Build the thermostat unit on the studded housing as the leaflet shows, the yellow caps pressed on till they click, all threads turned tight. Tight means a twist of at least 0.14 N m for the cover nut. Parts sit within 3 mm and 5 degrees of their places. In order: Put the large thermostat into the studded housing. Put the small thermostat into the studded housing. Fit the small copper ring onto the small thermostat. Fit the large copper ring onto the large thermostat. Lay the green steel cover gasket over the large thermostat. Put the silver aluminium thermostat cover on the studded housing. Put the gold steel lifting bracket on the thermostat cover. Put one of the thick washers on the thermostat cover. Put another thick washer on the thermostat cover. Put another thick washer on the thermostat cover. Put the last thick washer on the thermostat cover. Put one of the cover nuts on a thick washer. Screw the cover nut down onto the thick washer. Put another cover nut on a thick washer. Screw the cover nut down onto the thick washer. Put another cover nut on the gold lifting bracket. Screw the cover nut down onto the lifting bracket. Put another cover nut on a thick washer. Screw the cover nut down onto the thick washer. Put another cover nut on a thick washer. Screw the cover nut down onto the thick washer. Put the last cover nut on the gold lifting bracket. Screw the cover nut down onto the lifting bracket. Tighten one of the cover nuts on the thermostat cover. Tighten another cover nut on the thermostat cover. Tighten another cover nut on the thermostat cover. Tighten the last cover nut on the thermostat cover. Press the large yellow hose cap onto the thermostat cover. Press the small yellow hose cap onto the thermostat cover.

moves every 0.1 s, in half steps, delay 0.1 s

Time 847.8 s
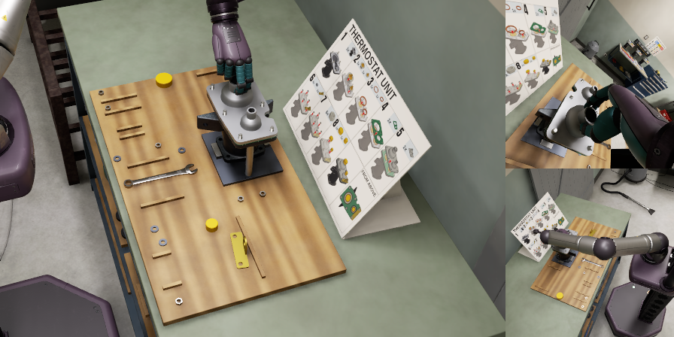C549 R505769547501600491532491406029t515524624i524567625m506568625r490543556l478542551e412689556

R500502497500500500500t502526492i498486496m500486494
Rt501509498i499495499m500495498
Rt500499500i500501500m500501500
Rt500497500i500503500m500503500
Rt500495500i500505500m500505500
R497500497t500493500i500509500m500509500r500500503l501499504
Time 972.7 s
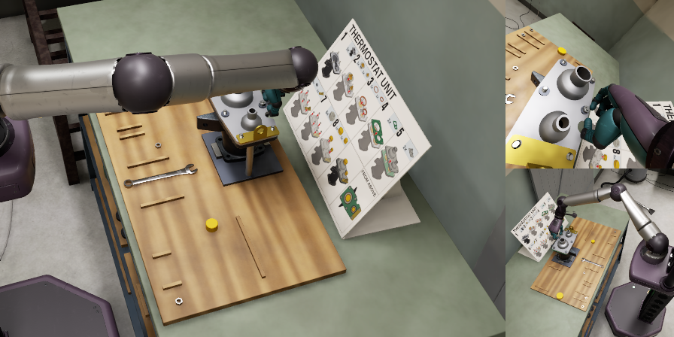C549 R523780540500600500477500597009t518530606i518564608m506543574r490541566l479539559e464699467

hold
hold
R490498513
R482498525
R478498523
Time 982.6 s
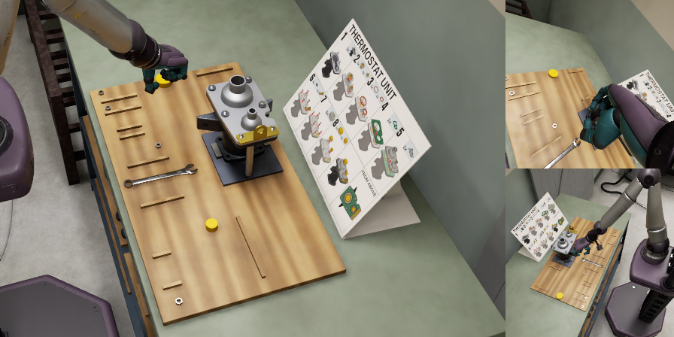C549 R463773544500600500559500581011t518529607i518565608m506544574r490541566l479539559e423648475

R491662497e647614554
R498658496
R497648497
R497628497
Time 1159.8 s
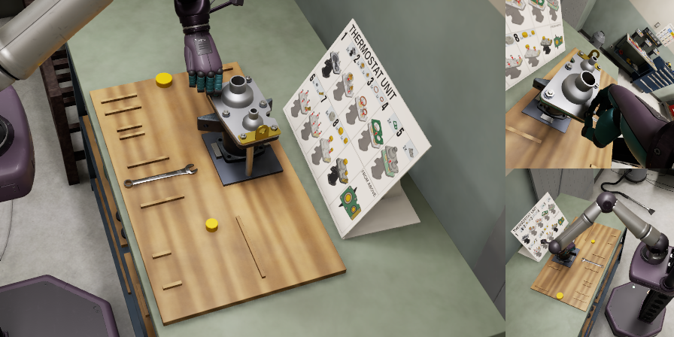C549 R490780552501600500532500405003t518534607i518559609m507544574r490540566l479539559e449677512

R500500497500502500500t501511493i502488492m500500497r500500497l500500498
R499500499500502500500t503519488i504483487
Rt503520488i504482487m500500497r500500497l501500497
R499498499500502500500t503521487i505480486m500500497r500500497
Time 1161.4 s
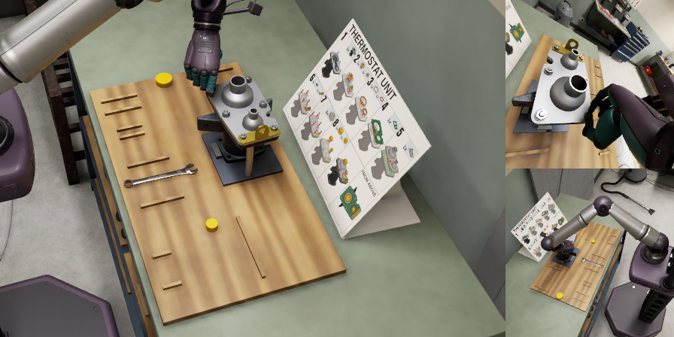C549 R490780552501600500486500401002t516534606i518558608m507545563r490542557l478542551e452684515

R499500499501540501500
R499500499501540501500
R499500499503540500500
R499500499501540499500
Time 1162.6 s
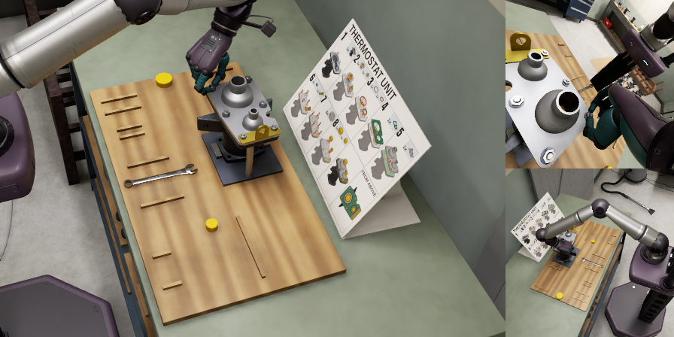C549 R490780552500600500433500425002t515534606i518558609m507545563r490543556l478542551e456690514

R499500499501514499500
R499500499501512499500
R499500499500510500500
hold
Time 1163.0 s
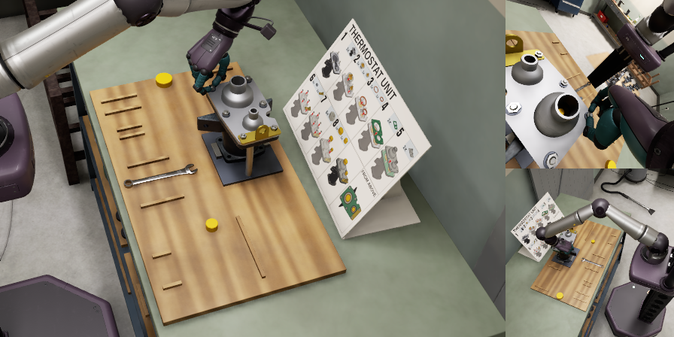C549 R490780552501600500428501431002t515534606i518558609m507545563r490543556l478542551e457691513

Rt507521487
hold
hold
hold
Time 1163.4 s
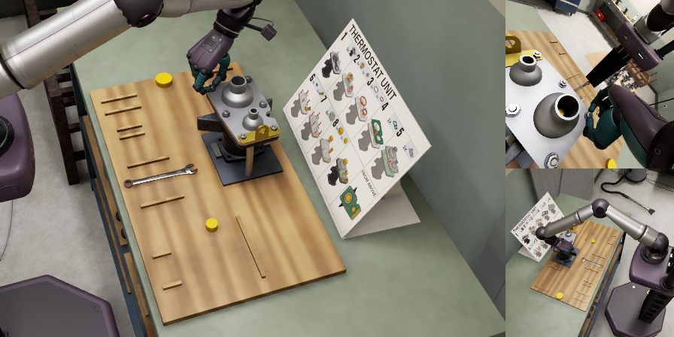C549 R490780552501600500427500431002t516534606i518558609m507545563r490543556l478542551e457691513

hold
hold
hold
hold
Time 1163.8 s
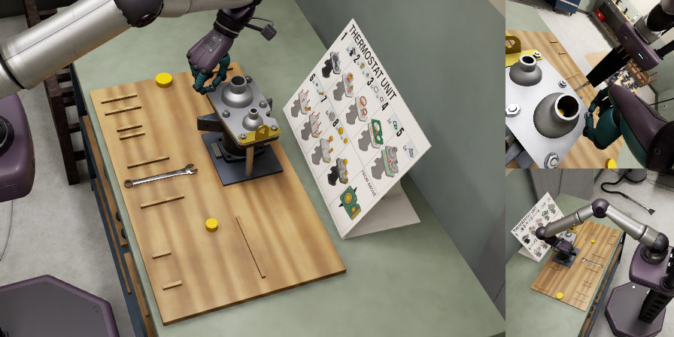C549 R490780552501600500427500431002t516534606i518558609m507545563r490543556l478542551e457691513

hold
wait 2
R500500497500498500500t503511494i502489493
R500498497500494500500t499500500i500499500
R500498497500492500500t500498500i500502500
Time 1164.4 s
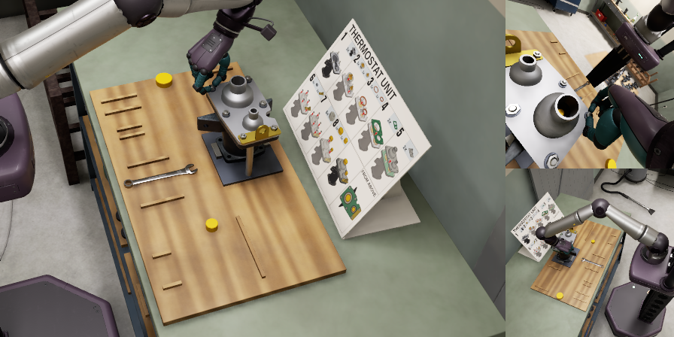C549 R490780552500600500428500431002t516534606i518558609m507545563r490543556l478542551e457691513

R499498499501490499500t500495501i500504500
R499498499500482500500t501494500i499507499m500499503r500499502l500499501
R498496496500472500500t501496500m500499507r500500504l500500503
R498496496500454500500t501499500i499503500m500499508r500499504l500499503
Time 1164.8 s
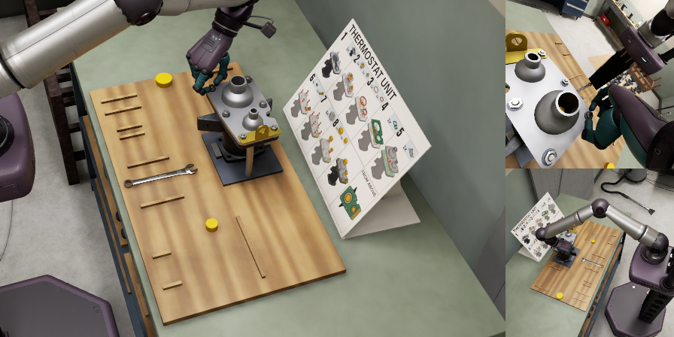C549 R490780552501600500433500426010t516529607i518563608m507544564r490543557l478541552e457691513

R498498496500438500500t501501500m500499507r500497504l501497504
R497498497500426500500i500499500m500500505r500497504l501498505
R497498497499422499500r500498504
R497498497499422499500r500500502e476462505
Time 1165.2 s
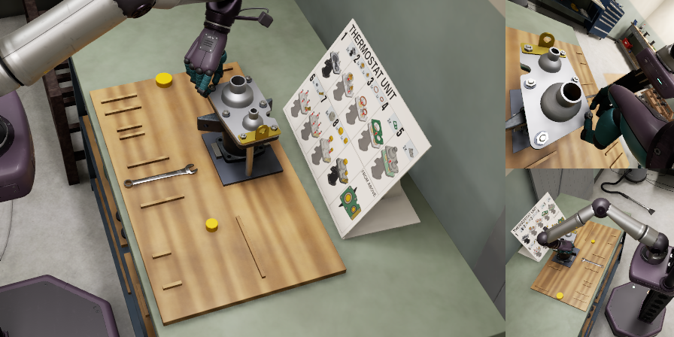C549 R490780552500600500468500405010t517529606i517564608m507543573r490540563l479539558e454686514

R498498496500422500500r500500502l500500502
R498498496500422500500r500500502
R500498497500422500500
R498498496499422499500
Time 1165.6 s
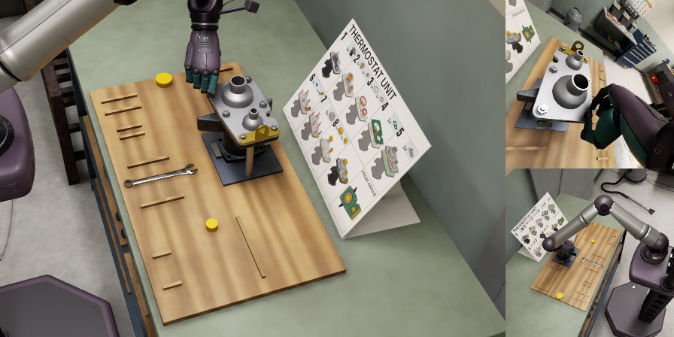C549 R490780552500600500512500401010t517530606i518564608m507544574r490540565l478539560e450679513

R498498496499426499500
R498498496500446500500
hold
hold
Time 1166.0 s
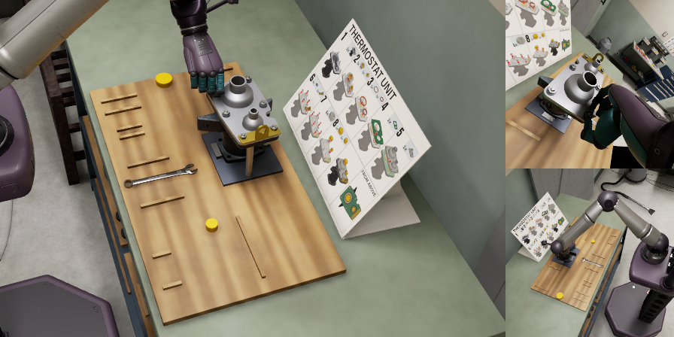C549 R490780552500600500545500411010t517530606i518564608m507544574r490540566l478539560e448674511

R499498499501498499500
hold
hold
hold
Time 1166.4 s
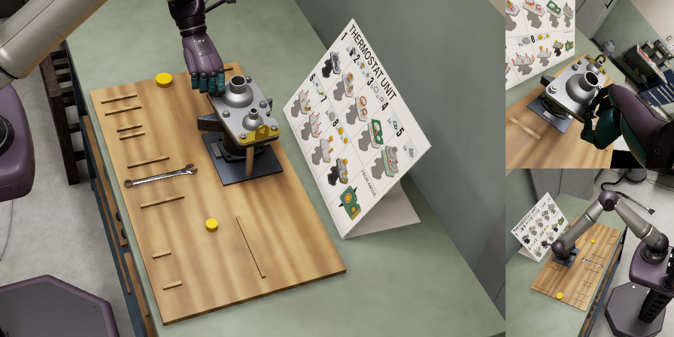C549 R490779552501600500546500411010t517530606i518564608m507544574r490540566l478539560e448674510

R500500497500512500500t500501500
R500500497499522501500
R500502497499522501500t501503499i501497499l501500499
Rt501500500i500499500l501500500
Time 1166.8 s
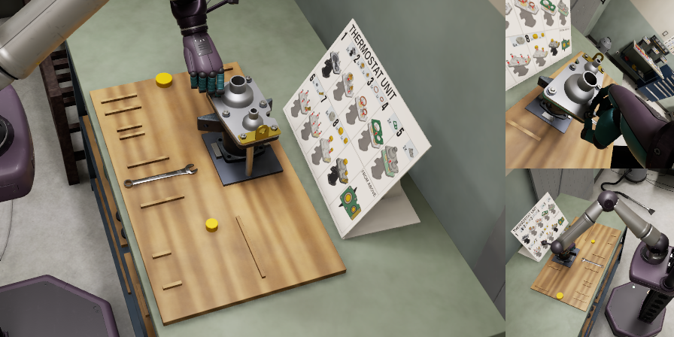C549 R490780552500600500538500407008t517531606i518564608m507544574r490540566l479539560e448676511

Rt501503499i501497499l500500499
R499498499501502499500t500503500i500496500l500500501
R499498499i500495500
R499498499500502500500i500496501
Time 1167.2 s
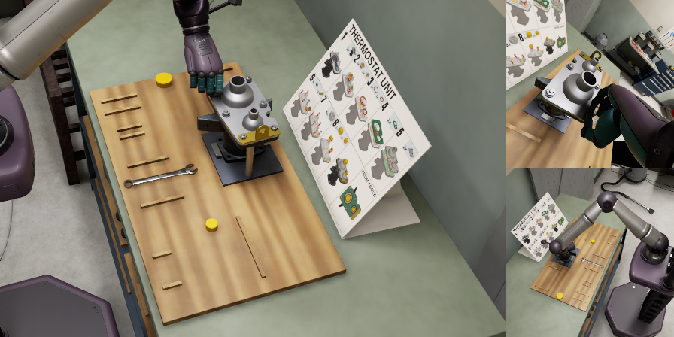C549 R490780552500600500535500407004t518533606i518560608m507544574r490540566l479539560e449676512

R498498496500502500500t499497500
Rt500506497i501493496m499500499r500501499l500500498
Rt502514492i503487490m500500497r500500497
R499500499501502501500t503520489i504482487l501500497
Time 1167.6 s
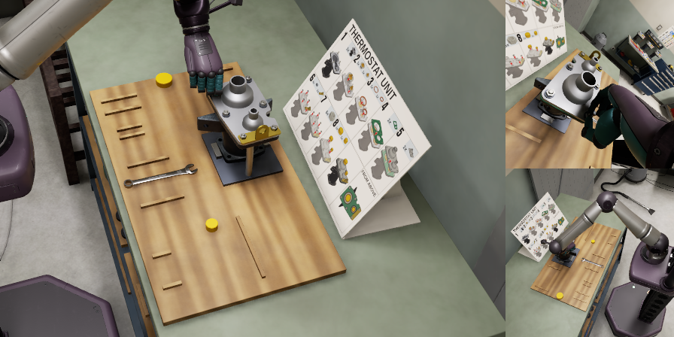C549 R490780552500600500535500406002t517534606i518558608m506544572r490540565l479539559e449676512

Rm500500497r500500497l501501497
R500500497500502500500t502520488i504480486m500500497r500500497
R500500497500502500500m500500497r500500497l501500498
R500500497500504500500m500500497r500500497l500500498
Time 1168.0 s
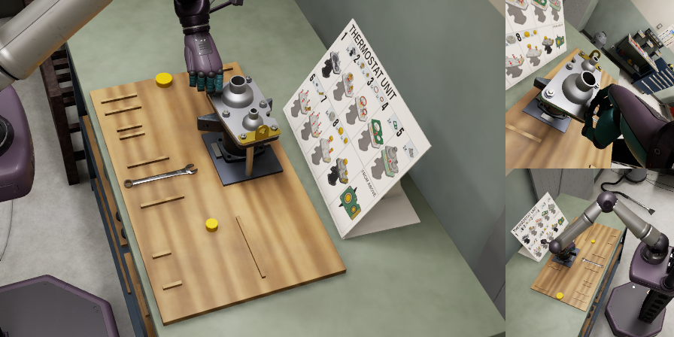C549 R490780552500600500534500406002t517535606i519558608m507544568r490540561l479540556e449676512

R499500499500514500500m500500497l500500498
R499500499500526500500m500500497r500501497l500500498
R499500499500536500500
R499500499500540500500m500501497l500501498
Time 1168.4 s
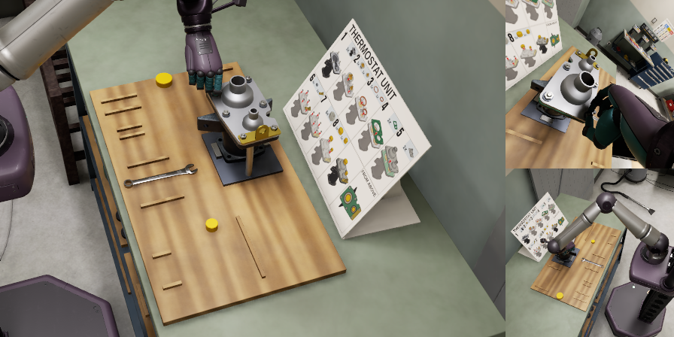C549 R490780552500600500523500403001t516535606i518558609m507544565r490541558l479540553e450678513

R497500497500540500500
R497500497500540500500t505520487r499501499
R497498497500500500500
Rr500501499l500501499
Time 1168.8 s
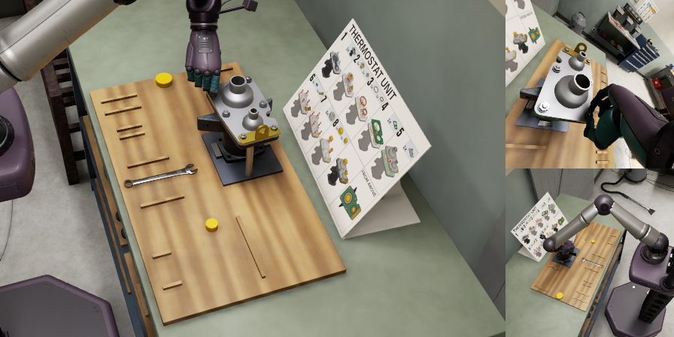C549 R491780552500600500504500400002t514534606i519558609m507545563r490541557l478541552e451681514

R497498497
hold
Rr499502499
Rt506520488i504481486r499501500
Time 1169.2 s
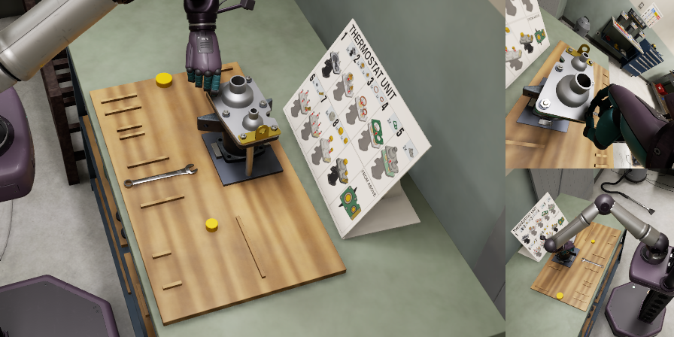C549 R491780552500600500512500401002t515535606i519558609m507545563r490543556l478542551e450680514

R497498497500500500500t503510495i502490494
R497500497501496501500t500499500i500500501r501499500
R497500497501494501500t500497500i500502500r501499500
R497500497501492501500t499495502i499505500
R497498497501486499500t500494501i499507499m500499503r500499502l500499502
